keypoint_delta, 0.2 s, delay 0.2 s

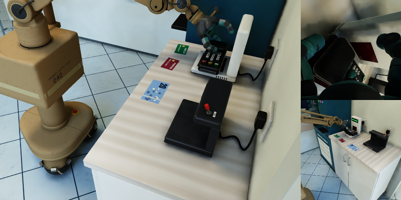R 309 539 1007, 76 53 -36, -7 -50 -86, 89, tips 0 -55 119, 47 27 120, -48 28 119. Camera 1545, 2 66 75, 100 -3 0

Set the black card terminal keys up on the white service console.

R501504500499497492501505506t500506500i495497500m505497500
